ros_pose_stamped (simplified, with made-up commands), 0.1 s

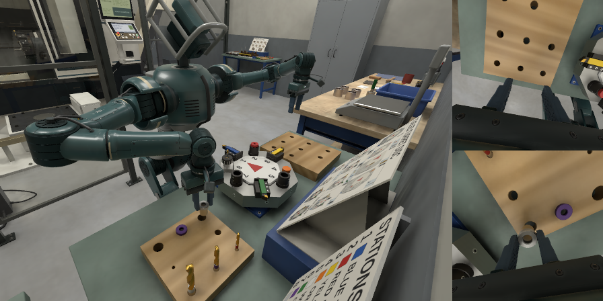R 373 -265 891, 1 0 -100, -39 -92 0, 32. L 387 337 1038, -1 0 -100, -13 -99 0, 53. Base. Camera 687 -593 1350, -51 69 -51, 79 61 4
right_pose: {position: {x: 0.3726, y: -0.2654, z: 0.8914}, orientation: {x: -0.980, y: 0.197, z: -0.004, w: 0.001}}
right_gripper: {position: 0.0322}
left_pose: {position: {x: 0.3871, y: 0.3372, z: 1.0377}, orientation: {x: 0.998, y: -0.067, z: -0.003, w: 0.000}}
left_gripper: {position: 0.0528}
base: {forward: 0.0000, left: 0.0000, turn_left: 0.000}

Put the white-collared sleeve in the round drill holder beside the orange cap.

right_pose: {position: {x: 0.3942, y: -0.2296, z: 0.9213}, orientation: {x: -0.980, y: 0.197, z: -0.003, w: 0.000}}
right_gripper: {position: 0.0000}
left_pose: {position: {x: 0.3873, y: 0.3374, z: 1.0375}, orientation: {x: 0.998, y: -0.067, z: -0.003, w: 0.001}}
base: {forward: -0.0002, left: -0.0001, turn_left: 0.000}
